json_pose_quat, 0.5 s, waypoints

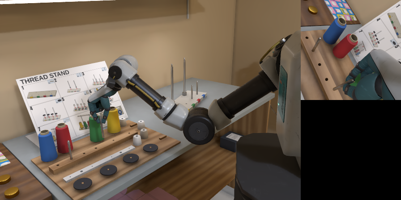R 635 -191 131, 0 0 -100, 100 7 0, 0, tips 15 38 124, 16 56 125, 7 45 63, -10 43 56, -22 42 51. Base. Camera 192 614 523, 28 -90 -34, -96 -28 -5
{"arm": {"position": [0.635, -0.191, 0.131], "rotation": [0.000, -0.682, -0.732, -0.001], "gripper": 0.000, "thumb": [0.015, 0.038, 0.124], "index": [0.016, 0.056, 0.125], "middle": [0.007, 0.045, 0.063], "ring": [-0.010, 0.043, 0.056], "little": [-0.022, 0.042, 0.051]}, "base": [0.000, 0.000, 0.000]}

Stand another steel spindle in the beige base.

{"arm": {"position": [0.536, -0.370, 0.139], "rotation": [0.000, -0.862, -0.507, 0.001], "thumb": [0.016, 0.046, 0.121], "index": [0.017, 0.049, 0.123], "ring": [-0.010, 0.042, 0.056]}}
